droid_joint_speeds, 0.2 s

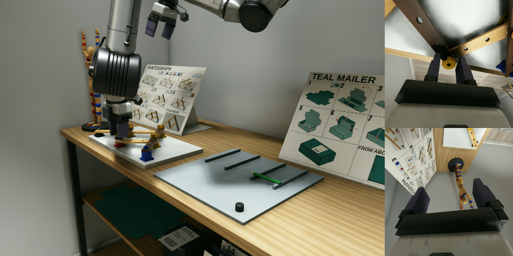R joints 53 -17 -57 73 39 -90 10, 494 237 396, 15 34 -93, -85 53 6, 94. L joints -16 8 14 101 11 -87 121, 283 366 67, 0 0 -100, -72 -69 0, 35. Torso joints 543. Camera -702 146 336, 97 -3 -25, -3 -100 -1

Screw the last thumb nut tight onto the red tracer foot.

[0.00, -0.01, 0.00, 0.00, 0.00, 0.00, 0.00, 0.00, 0.03, -0.11, 0.14, 0.00, -0.06, -0.03, 0.28, 1.00, 0.000]
